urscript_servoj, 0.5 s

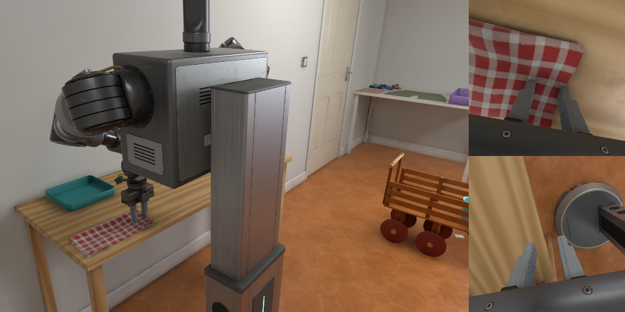R joints 104 47 -148 144 -46 -29 81, 284 -318 163, 0 6 -100, -100 3 0, 30. L joints 69 -14 -116 72 -64 -13 -6, 407 -65 16, 0 0 -100, -4 -100 0, 32. Torso joints 840. Base. Camera -520 623 692, 55 -76 -36, -80 -60 3
servoj([1.8082, 0.8193, -2.5759, 2.5088, -0.7987, -0.5036, 1.4118]) # right
rq_move(185) # right
servoj([1.2112, -0.2360, -2.0247, 1.2484, -1.1167, -0.2230, -0.0989]) # left
rq_move(180) # left
set_torso([0.840])
set_base([0.000, 0.000, 0.0000])

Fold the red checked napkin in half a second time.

servoj([1.8091, 0.8199, -2.5757, 2.5076, -0.7987, -0.5013, 1.4105]) # right
servoj([1.2015, -0.2381, -2.0316, 1.2346, -1.1078, -0.2246, -0.1080]) # left
set_base([0.000, 0.000, 0.0004])
